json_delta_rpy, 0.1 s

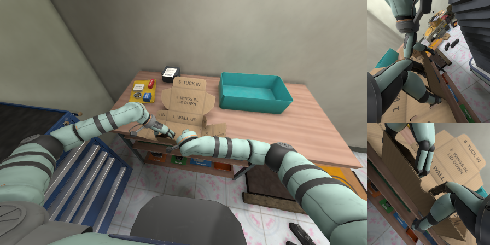R 428 40 814, 1 0 -100, 100 9 1, 81, tips 14 -6 103, 18 88 105, 3 90 105. L 430 147 832, -3 -4 -100, -2 100 -3, 56, tips 8 -4 104, 17 -73 105, 4 -73 105. Base. Head 6 46. Camera 131 10 1369, 61 8 -79, 11 -99 -1

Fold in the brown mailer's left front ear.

{"right": {"grip": 0.84}, "left": {"position": {"x": 3.9, "y": -0.3, "z": 0.1}, "rotation": {"roll": -0.2, "pitch": -0.5, "yaw": 2.4}, "grip": 0.72}}
